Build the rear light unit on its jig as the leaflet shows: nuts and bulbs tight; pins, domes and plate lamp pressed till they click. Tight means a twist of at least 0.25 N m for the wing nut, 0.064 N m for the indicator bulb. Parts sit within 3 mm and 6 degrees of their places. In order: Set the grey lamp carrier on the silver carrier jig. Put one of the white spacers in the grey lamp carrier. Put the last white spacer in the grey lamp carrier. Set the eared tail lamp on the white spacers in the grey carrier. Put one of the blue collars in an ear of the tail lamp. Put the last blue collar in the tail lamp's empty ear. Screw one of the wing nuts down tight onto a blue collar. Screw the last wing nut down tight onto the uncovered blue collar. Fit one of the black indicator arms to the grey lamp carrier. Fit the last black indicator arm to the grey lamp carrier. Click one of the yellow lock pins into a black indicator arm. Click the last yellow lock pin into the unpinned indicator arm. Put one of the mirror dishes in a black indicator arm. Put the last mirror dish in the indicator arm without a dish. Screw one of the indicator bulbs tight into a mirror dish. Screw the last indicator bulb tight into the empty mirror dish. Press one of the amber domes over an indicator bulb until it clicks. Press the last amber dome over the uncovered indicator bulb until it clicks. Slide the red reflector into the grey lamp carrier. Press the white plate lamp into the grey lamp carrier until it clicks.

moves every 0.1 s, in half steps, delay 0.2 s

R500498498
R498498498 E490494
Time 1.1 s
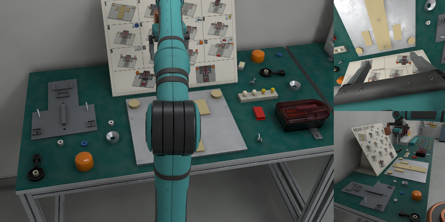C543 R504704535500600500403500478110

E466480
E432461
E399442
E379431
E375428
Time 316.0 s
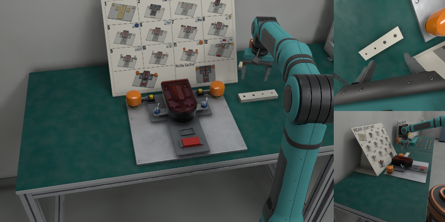C543 R593745560499600499401499515081

R510514643502522500500
R496516632502520500500
R484518617502518500500
R479520589502516499500
R480520563
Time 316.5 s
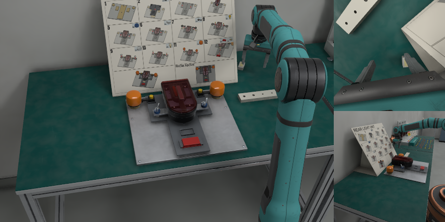C543 R597748587500600500404500528081

R486514534
hold
R497500503500502500500
hold
hold
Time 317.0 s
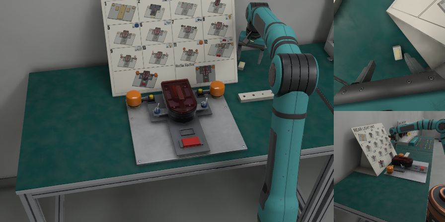C543 R594752598500600500406500534081

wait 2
R497496499
R497500499
R497518499
R497538499
R497548499
R497544499
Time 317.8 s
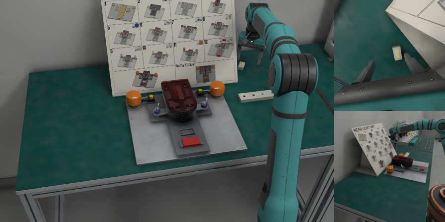C543 R594753598500600500406500535081

R499528496
R499514496
hold
hold
R499498498502500499460
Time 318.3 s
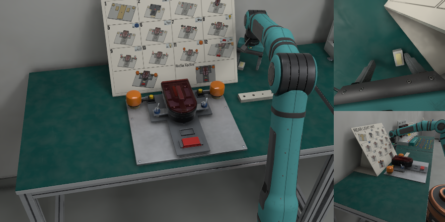C543 R594760598500600500406500535081

R499498498502500499460
R499496498500500500460
R499496498500500500460
R499498498500500500460
R499498498
hold
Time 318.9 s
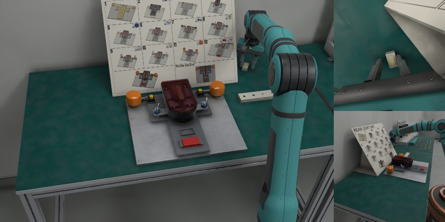C543 R594760598500600500406500535023

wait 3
R496474495
R495448491500502500500
R491408488
R489380483500504500500
R486362480500506500500
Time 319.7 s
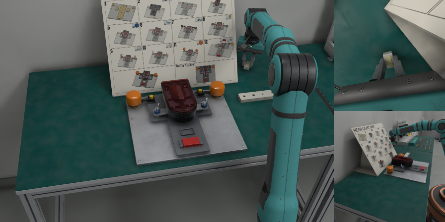C543 R593756597500600500406500535023

R484356474500506500500
R473372459500510500500
R460392438500516500500
R442424413500524500500
R427452394500528500500
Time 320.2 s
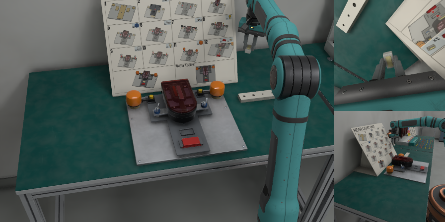C543 R590731593500600500408500539023

R418478382500532500500
R415494375500534500500
R414502374498534501500
R415506374498534501500
R415506374498534501500
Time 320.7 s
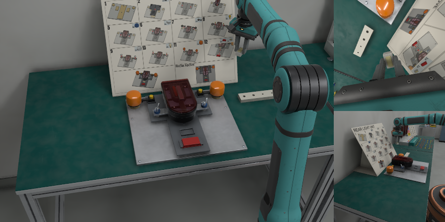C543 R576724572500600501418500557023

R416508373500534500500
R416506372500534500500
R416508373500534500500
R415506374499534501500
R416508373499534502500
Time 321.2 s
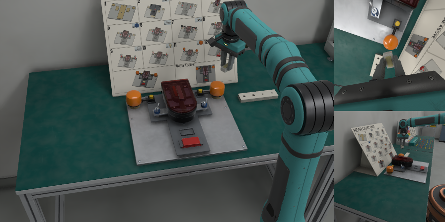C543 R559726547501600501433500575023

R416508374499534502500
R416508373499534502500
R415508373499534502500
R415508374499534502500
R416510374499534502500
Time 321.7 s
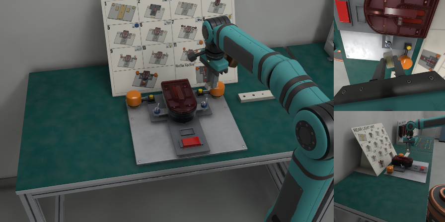C543 R542728523500600501453500588023

R417518377499534502500
R424536386497532501500
R434558402497528501500
R454580430
R472592456500512502500
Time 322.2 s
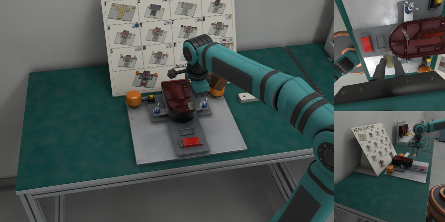C543 R526732499500600501474499597023

R486584479
R496566491
R499540496500500500500
hold
hold
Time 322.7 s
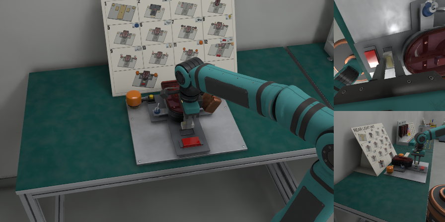C543 R521748492500600500481500598023

hold
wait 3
R500504498500502500500
R500510498500504500500
R500516498
R502520498
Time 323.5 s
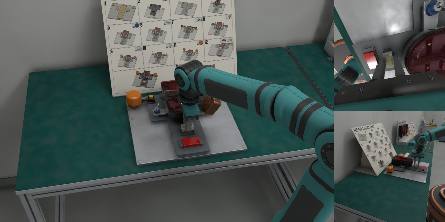C543 R521750492500600500481500598023

R502522498
R502524498
R500524498
R500522498
R500522498
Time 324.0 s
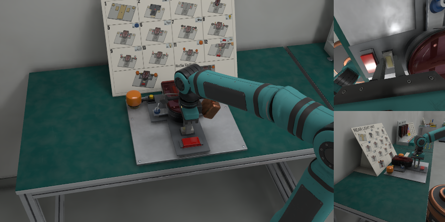C543 R521754492500600500482500598023

R500520498
R500510498
R500498498
R500494498
R500492498
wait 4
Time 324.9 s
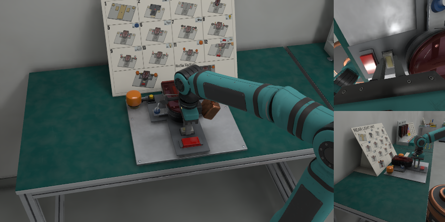C543 R521754492500600500482500598023

R502496498
R502498498502500500510
R502498498502500500509
R500498498
hold
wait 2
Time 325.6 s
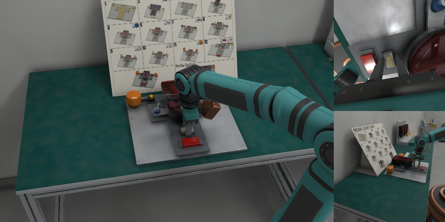C543 R521754492500600500482500598032

R502476500
R502450500
R503412505
R504386509
R507366518
R509360528
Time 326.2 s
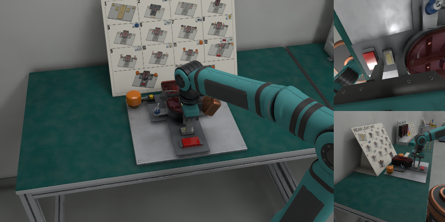C543 R521748492500600500482500598032

R514366547
R521376565498500500540
R525396578498500500540
R526416582500500500540
R524438571500500500540
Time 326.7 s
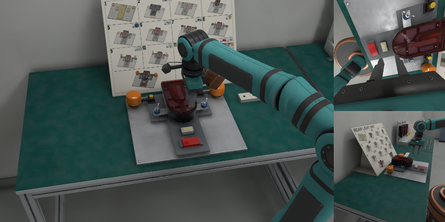C543 R523722499500600500483500598038

R519456554500500500532
R512474533
hold
hold
hold
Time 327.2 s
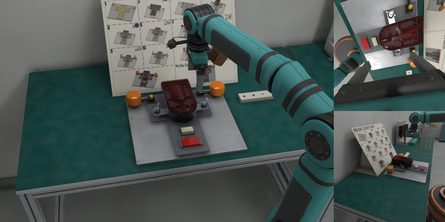C543 R527710512500600499482500598110

hold
hold
hold
hold
hold
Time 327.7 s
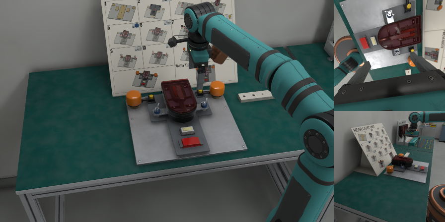C543 R527710513500600500482500598110

hold
hold
hold
hold
hold
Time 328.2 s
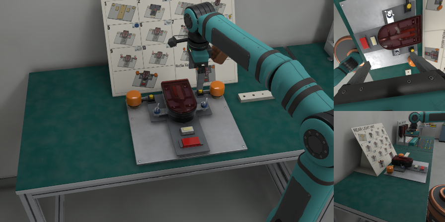C543 R527710513500600500482500598110

done
